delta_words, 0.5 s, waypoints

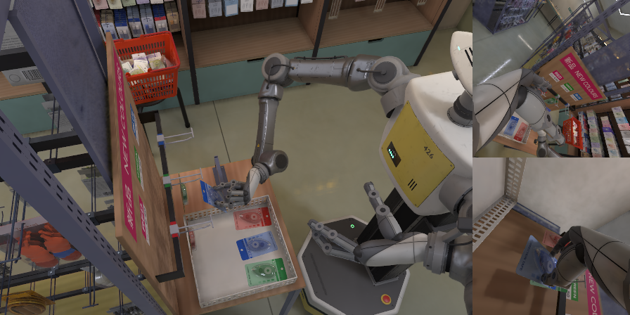R -61 1010 547, -99 2 -13, 12 -19 -97, 25, tips 14 21 134, 16 78 135, 7 48 68, -11 47 60. L 191 580 290, -44 18 88, 79 -38 48, 104, tips 9 10 133, 25 -112 135, 6 -113 135, -11 -113 131. Camera 1252, 0 82 57, 100 0 0

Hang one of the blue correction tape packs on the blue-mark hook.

R left 35 up 83 away 121 tipnear 7 ccw 2 tipleft 30 close 15t499512498i501489498m500499500r500499500 L away 1 tipaway 0
